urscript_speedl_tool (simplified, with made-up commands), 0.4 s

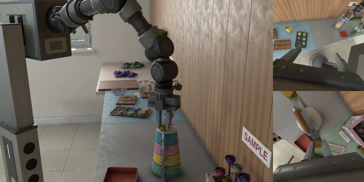R 94 422 965, 0 100 0, 87 0 -50, 25. L -325 127 1655, 53 78 -33, -43 -8 -90, 110. Base. Camera 659, 0 28 96, 100 2 0

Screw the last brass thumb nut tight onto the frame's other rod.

right: speedl(in_tool([0.000, -0.003, 0.010, 0.00, 0.00, 1.53]), a=5)
right: rq_move(255)
left: speedl(in_tool([0.000, 0.000, 0.000, 0.00, 0.00, 0.00]), a=5)
left: rq_move(0)
set_base([0.000, 0.000, 0.000])
